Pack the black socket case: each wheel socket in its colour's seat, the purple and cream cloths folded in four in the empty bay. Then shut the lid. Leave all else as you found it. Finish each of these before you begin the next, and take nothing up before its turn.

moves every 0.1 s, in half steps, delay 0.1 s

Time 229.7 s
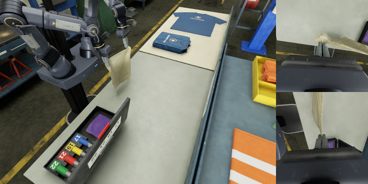C546 R454643441520598496587480454002e375557414 L480642490515598492459499409003e427551551

R572562458496500501500 L575570463501504498500
R574566461 L576568462
R571568464500500500500 L573566465500500500500
R571570464 L571568464
R571572464502498501500 L571572464500500500500
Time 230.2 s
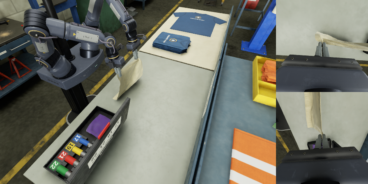C546 R472658431517598491587481455002e396568410 L498661481517598492454500411003e444557532

R571576464 L570574466501500502500
R568576466502500501500 L568576466
R568576466501500502500 L568576466501498502500
R566572467 L566572467
R559568467502500501500 L561566470499500502500
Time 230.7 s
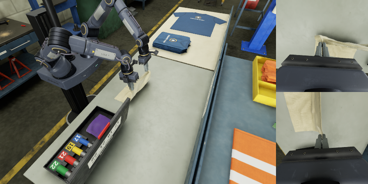C546 R491678421514599492588484455002e415585407 L517681472514599493454500411003e462574516

R547554476 L547552476
R530534484 L531532486500500500500
R515516492 L514514494
R503504497500500500500
R498498501 L498498499
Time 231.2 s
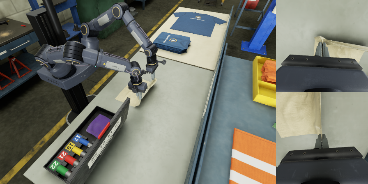C546 R502691415514599493588485455002e424599408 L528693466513599493454500411003e471588510

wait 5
R499498502
hold
hold
hold
hold
R483498510499500498500 L483498508
